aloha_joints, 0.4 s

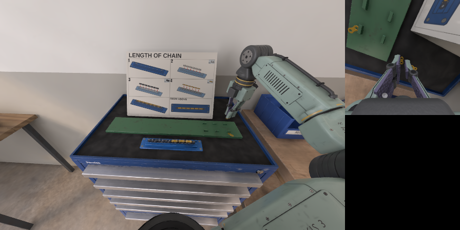R joints 79 108 -72 85 108 -105 -98, 678 -282 32, 6 3 -100, 94 34 7, 10. Torso joints 570. Base. Head -1 37. Camera 243 -2 353, 80 -2 -60, -2 -100 0
[1.373, 1.890, -1.257, 1.480, 1.892, -1.832, -1.704, 0.09, 0.570, 0.000, 0.000, 0.000, -0.020, 0.648]

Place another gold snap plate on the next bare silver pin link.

[1.378, 1.879, -1.263, 1.499, 1.884, -1.820, -1.670, 0.09, 0.570, 0.000, 0.000, 0.000, -0.021, 0.648]
